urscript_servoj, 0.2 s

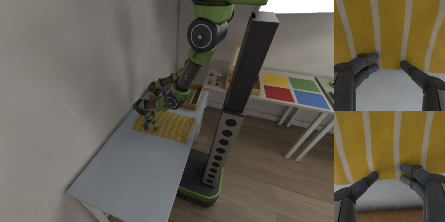R joints -14 17 46 9 -102 12, 429 -117 823, 0 0 -100, 100 1 0, 38, tips 0 -28 145, 12 27 146, -12 27 146. L joints -12 14 51 8 -103 12, 418 133 823, 0 0 -100, -100 0 0, 37, tips 0 28 145, 12 -27 147, -12 -26 147. Torso joints 844. Base. Camera -9 876 1760, 27 -70 -66, -93 -36 0
servoj([-0.2446, 0.2903, 0.8061, 0.1566, -1.7775, 0.2167]) # right
rq_move(179) # right
set_thumb([0.000, -0.028, 0.145]) # right
set_index([0.012, 0.027, 0.146]) # right
set_middle([-0.012, 0.027, 0.146]) # right
servoj([-0.2148, 0.2370, 0.8834, 0.1403, -1.8056, 0.2018]) # left
rq_move(180) # left
set_thumb([0.000, 0.028, 0.145]) # left
set_index([0.012, -0.027, 0.147]) # left
set_middle([-0.012, -0.026, 0.147]) # left
set_torso([0.844])
set_base([0.000, 0.000, 0.0000])

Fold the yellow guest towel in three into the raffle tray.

servoj([-0.2485, 0.2966, 0.7855, 0.1578, -1.7627, 0.2260]) # right
rq_move(178) # right
set_thumb([0.000, -0.028, 0.146]) # right
set_middle([-0.012, 0.027, 0.147]) # right
servoj([-0.2151, 0.2387, 0.8735, 0.1404, -1.7962, 0.1999]) # left
rq_move(179) # left
set_thumb([0.000, 0.028, 0.146]) # left
set_index([0.012, -0.026, 0.147]) # left
set_middle([-0.012, -0.027, 0.147]) # left
set_base([0.000, 0.000, 0.0001])
